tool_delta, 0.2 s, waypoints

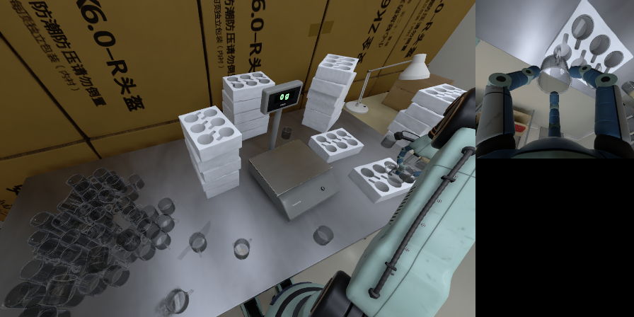R 634 513 427, -1 100 -1, 91 2 41, 52, tips 0 -35 146, 29 17 146, -30 17 146. Base. Head -22 47. Camera 1505, 0 73 68, 100 0 0

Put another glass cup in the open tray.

R504540501499501502485t500509498i489493496m512493496 B500500500
